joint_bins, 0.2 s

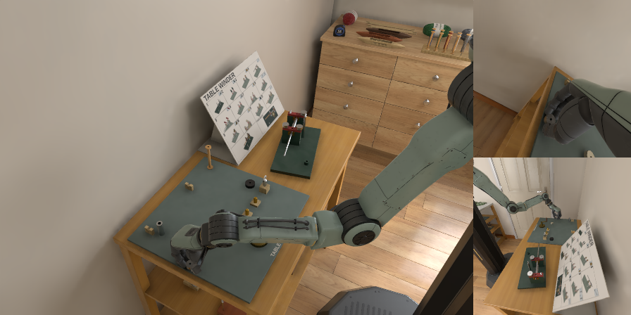R joints -28 25 79 -26 -77 45, 682 241 27, -1 0 -100, 96 -29 -1, 18, tips 20 37 149, 31 74 150, 8 74 150, -13 49 77. Torso joints 673. Base. Camera 332 761 976, 26 -70 -66, -94 -34 -2

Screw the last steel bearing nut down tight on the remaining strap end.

128 128 135 129 122 125 6 128 127 129 128 127 128 128 128 128 128 128 127 128 128 128 128
